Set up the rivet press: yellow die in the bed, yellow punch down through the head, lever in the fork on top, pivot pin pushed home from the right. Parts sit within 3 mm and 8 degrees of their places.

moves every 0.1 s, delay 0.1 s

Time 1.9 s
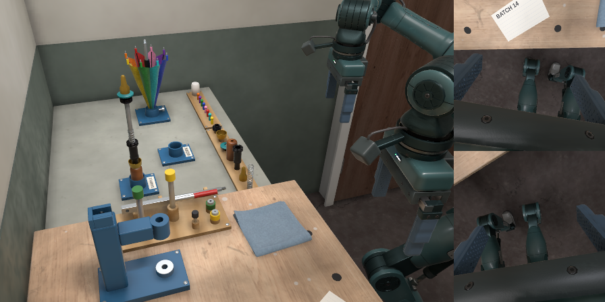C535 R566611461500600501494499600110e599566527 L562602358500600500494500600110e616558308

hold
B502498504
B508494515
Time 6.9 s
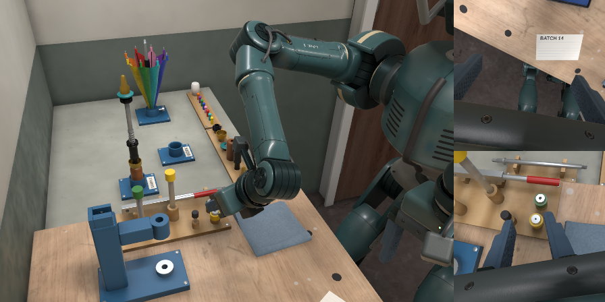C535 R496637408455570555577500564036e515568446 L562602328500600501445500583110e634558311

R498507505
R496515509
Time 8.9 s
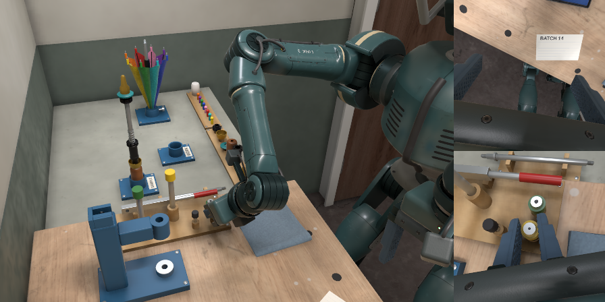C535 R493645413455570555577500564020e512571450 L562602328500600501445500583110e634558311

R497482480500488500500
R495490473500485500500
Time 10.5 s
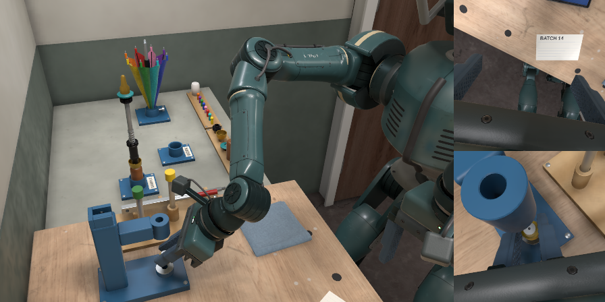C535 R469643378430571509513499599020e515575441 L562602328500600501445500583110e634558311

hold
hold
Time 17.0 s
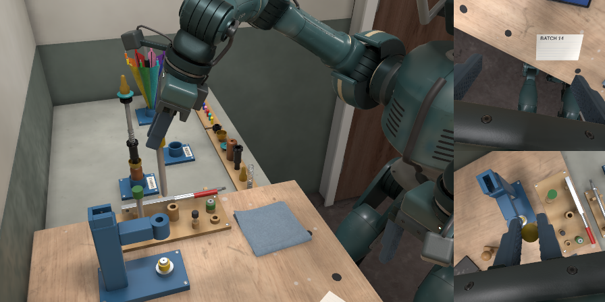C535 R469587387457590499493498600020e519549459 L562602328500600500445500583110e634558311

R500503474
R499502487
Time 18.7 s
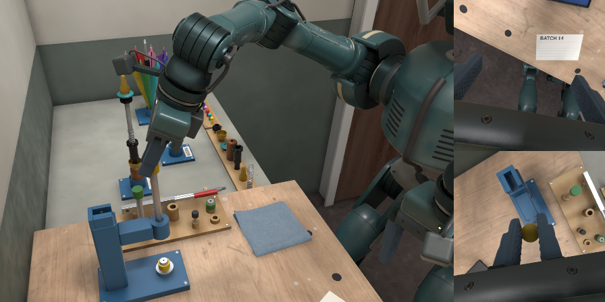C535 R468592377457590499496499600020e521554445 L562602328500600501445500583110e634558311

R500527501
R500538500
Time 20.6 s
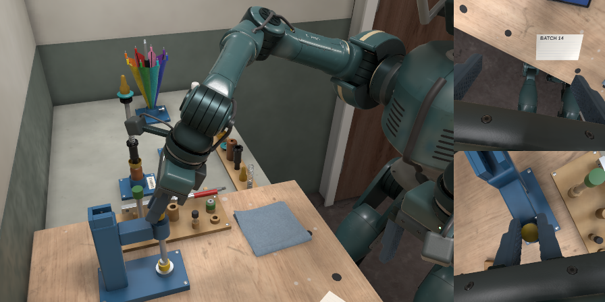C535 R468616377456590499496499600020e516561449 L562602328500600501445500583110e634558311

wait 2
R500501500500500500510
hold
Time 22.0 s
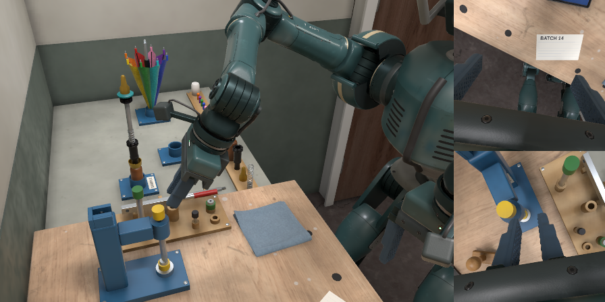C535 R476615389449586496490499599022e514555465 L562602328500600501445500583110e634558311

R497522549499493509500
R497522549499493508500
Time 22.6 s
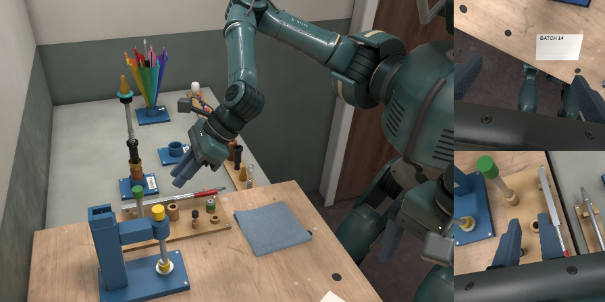C535 R473631417436575484474499597022e511566497 L562602328500600501445500583110e634558311

R487531520499496506500e499531524
R490522512500497504500e499525513
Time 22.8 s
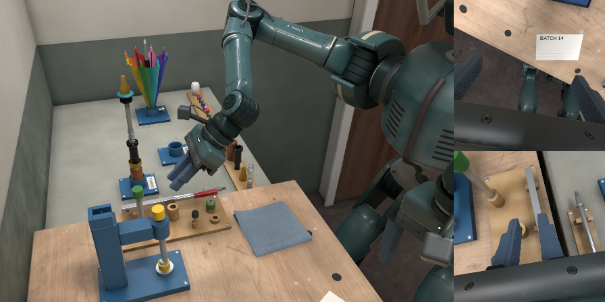C535 R470638422433572481471499596022e511573503 L562601328500600501445500583110e634558311

R495511505500499502500
R498504502
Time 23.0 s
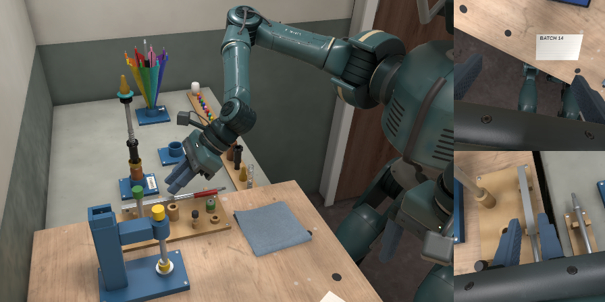C535 R469641423432571480470498595022e511575504 L562601328500600501445500583110e634557311

hold
R500500500
R499501499
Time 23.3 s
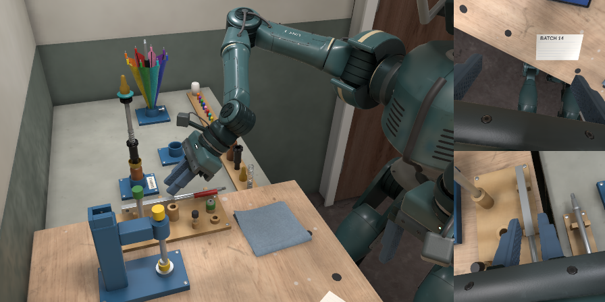C535 R469641423432571480470498595022e511577505 L562602328500600501445500583110e634558311

R497508497
R495516495
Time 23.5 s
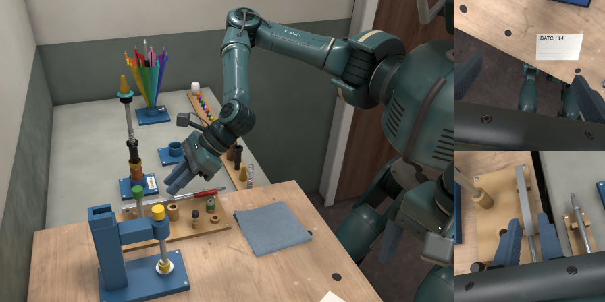C535 R469641423432571480470498595022e511577504 L562602328500600501445500583110e634558311

R494519496
R495517497
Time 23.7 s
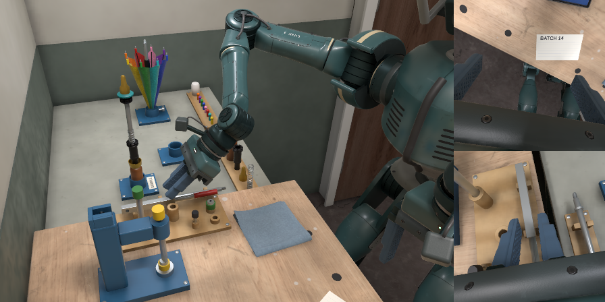C535 R467645422432571480470498595022e510579502 L562602328500600501445500583110e634558311

R497510498
R499504499500499500500
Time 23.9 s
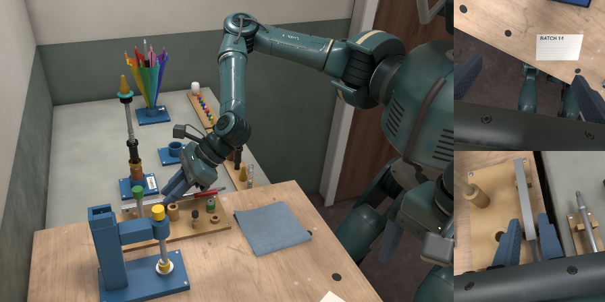C535 R466649421432571480470498595022e509580501 L562602328500600501445500583110e634558311

hold
R500500501500500500478
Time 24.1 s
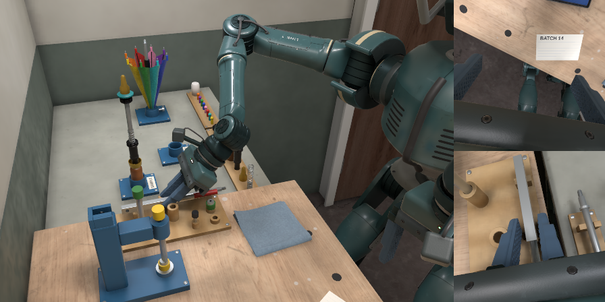C535 R466649421432571480470498595022e509580501 L562602328500600501445500583110e634558311

R500500500
hold
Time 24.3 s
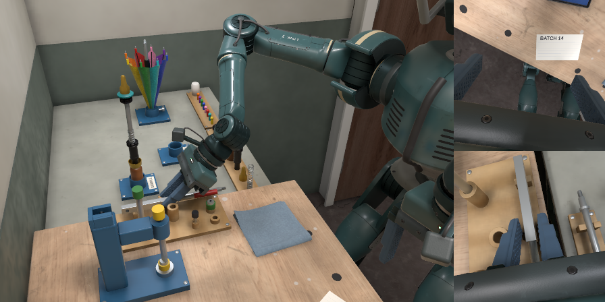C535 R466649421432571480469498595017e509580501 L562602328500600501445500583110e634558311

hold
hold
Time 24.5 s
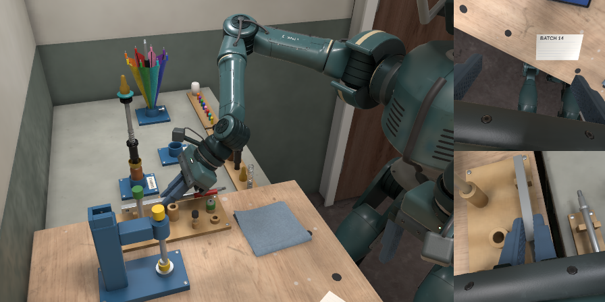C535 R466649421432571480470498595012e509580501 L562602328500600501445500583110e634558311

hold
R500488500
R500475498499500500500
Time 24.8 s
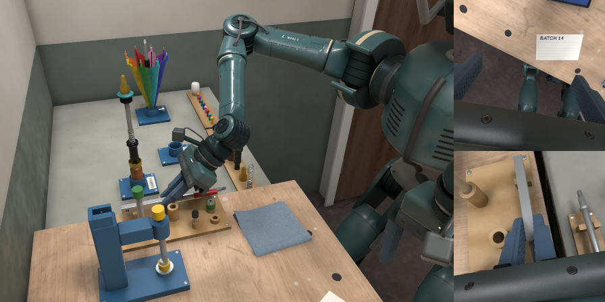C535 R466649421432571480470498595012e509580501 L562602328500600501445500583110e634558311

R501462493498500500500
R502456489497500499500e504481501
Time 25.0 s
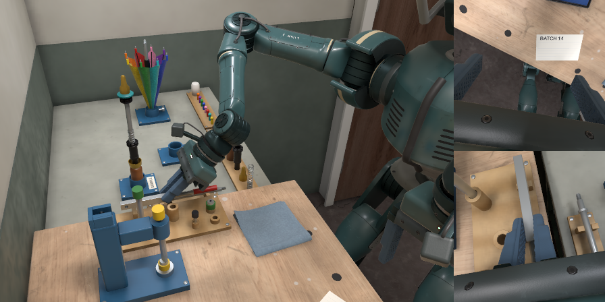C535 R466642421432571479470499595012e510577502 L562602328500600501445500583110e634558311

R502453484496500498500e504478498
R502451480495500499500
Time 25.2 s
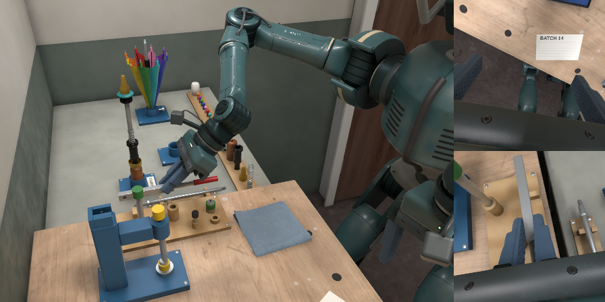C535 R467633418433571478470502595012e511572502 L562601328500600501445500583110e634557311

R503451478494499499500
R502452478494500498500
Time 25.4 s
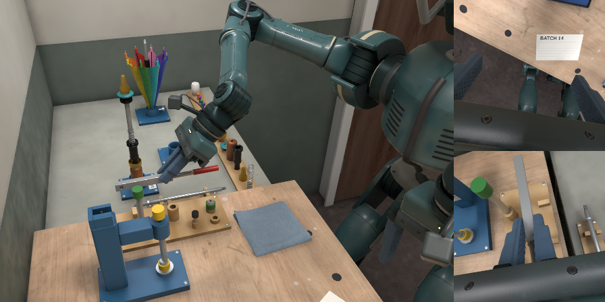C535 R467623414434571475470505595012e511568500 L562602328500600501445500583110e634558311

R503455472493500498500
R503461465491500498500
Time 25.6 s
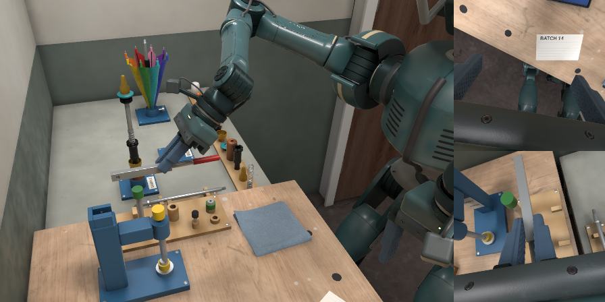C535 R467615410435571472470509595012e512567499 L562602328500600501445500583110e634558311

R504472457490500497500
R505482452489500497500e497491469
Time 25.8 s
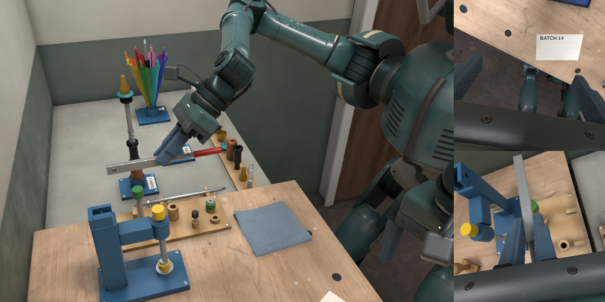C535 R468605401436570467470517594012e511563492 L562602328500600501445500583110e634558311

R505493450489500497500
R504499453490500497500
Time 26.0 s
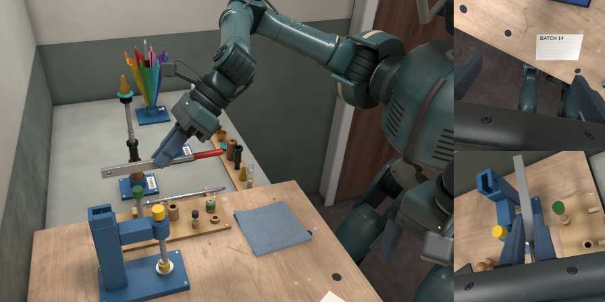C535 R469603393438569463471523593012e511562488 L562602328500600500445500583110e634558311

R503503465493500498500
R503504477
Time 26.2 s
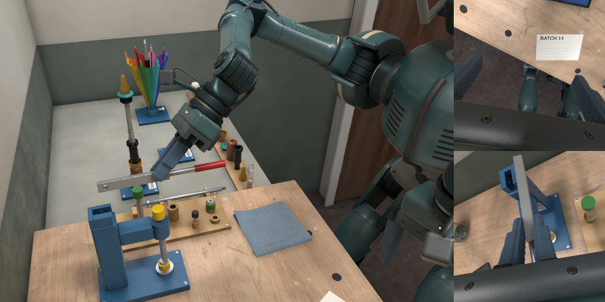C535 R470603383439568459472530591012e510562481 L562602328500600500445500583110e634558311

R502503489
R501502495499499500500
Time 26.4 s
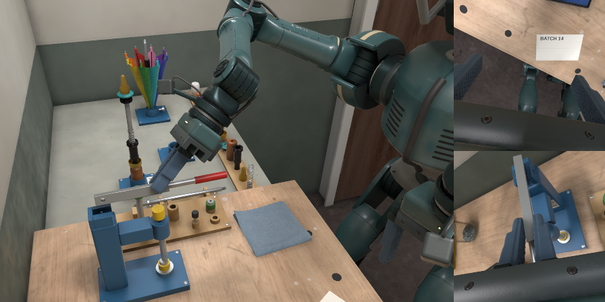C535 R471604377440567457472533590012e510563475 L562602328500600500445500583110e634558311

R500500498
hold
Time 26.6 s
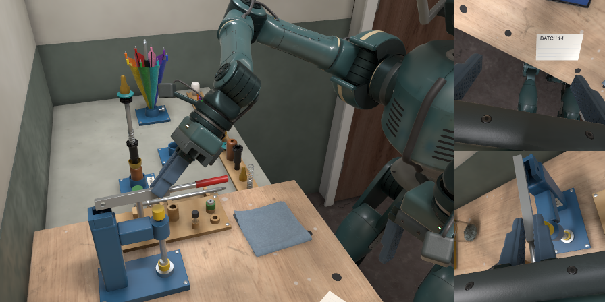C535 R471604376440567456471534590012e509563475 L562602328500600501445500583110e634558311

R500499500
hold
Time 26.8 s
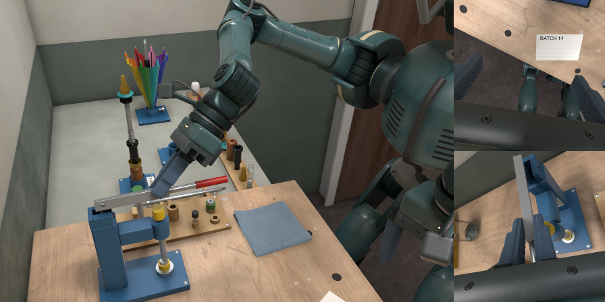C535 R471604376440567456471534590012e509563475 L562602328500600501445500583110e634558311

hold
R498502502500501501500
R496505503501501502500
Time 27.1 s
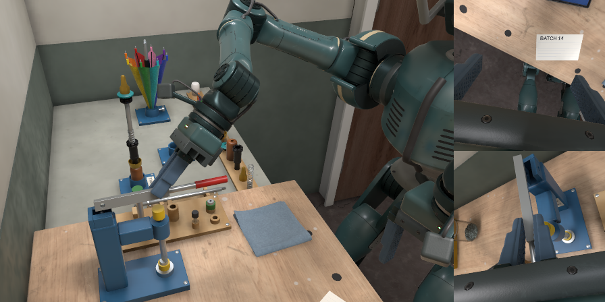C535 R470604376440566456471534590012e509563475 L562602328500600501445500583110e634558311

R497506503503501502500
R499505503506500502500
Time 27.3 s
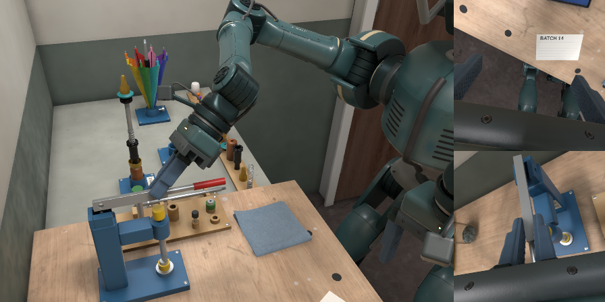C535 R469606377439566458471531591012e509564475 L562602328500600501445500583110e634558311

R500504501512500504500
R500506499517501505500
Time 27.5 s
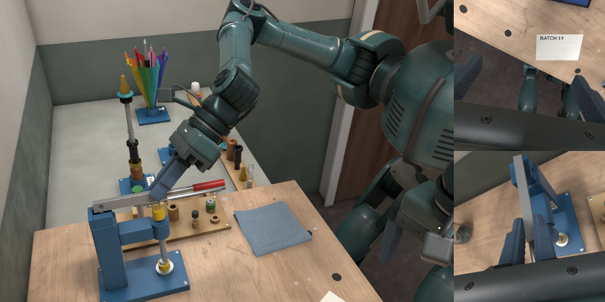C535 R469606377437568462470524592012e510563473 L562602328500600501445500583110e634558311

R500508498519501506500
R499509499518500506500
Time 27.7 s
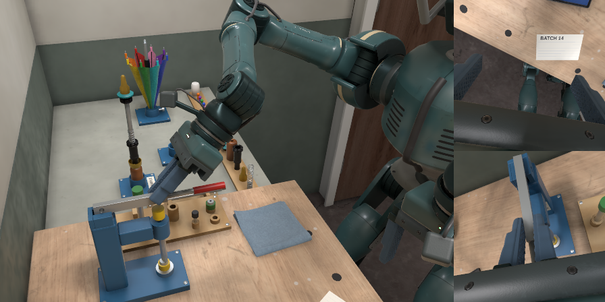C535 R469608377434570472470509595012e511561466 L562602328500600501445500583110e634558311

R499508499511500504500
R500507499504500501500
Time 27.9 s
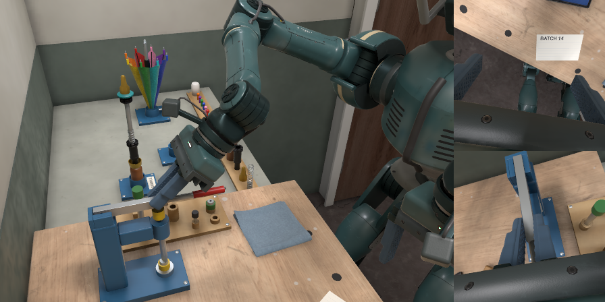C535 R469610377431570479470499595012e512561462 L562602328500600501445500583110e634558311

R500505500
hold
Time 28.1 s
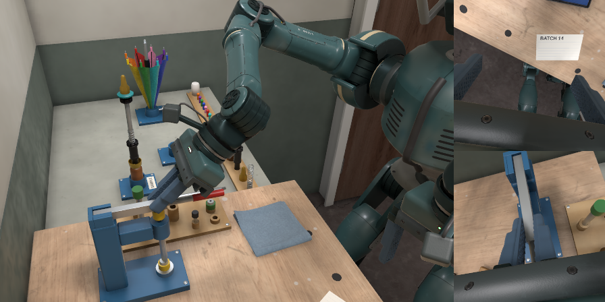C535 R469611377431570479470499595012e512561462 L562602328500600500445500583110e634558311

hold
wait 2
R500501500500500500510
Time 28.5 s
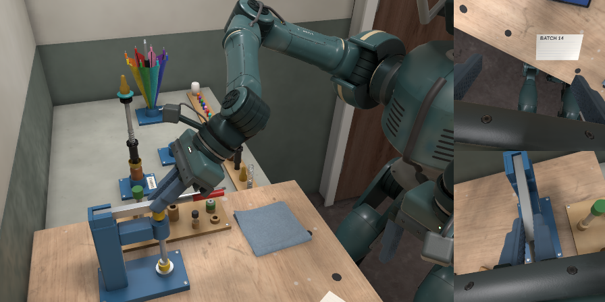C535 R469611377431570479470499595012e512561462 L562602328500600501445500583110e634558311

hold
hold
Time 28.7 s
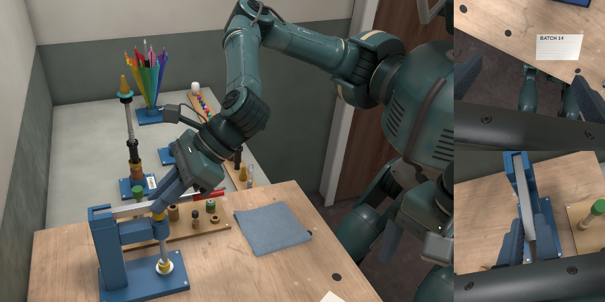C535 R469611377431570479470499595020e512561462 L562602328500600501445500583110e634558311

hold
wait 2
R504488501500500500508
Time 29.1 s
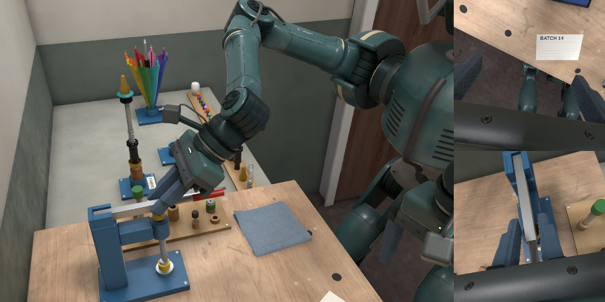C535 R469611377431570479470499595022e512561462 L562602328500600501445500583110e634558311

R509478506
R515479521501500499500
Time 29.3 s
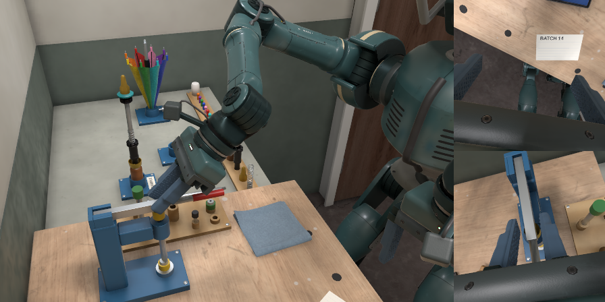C535 R471607377431570479470499595030e512559463 L562602328500600501445500583110e634558311

R518489536501500497500e502487535
R520497545501500496500
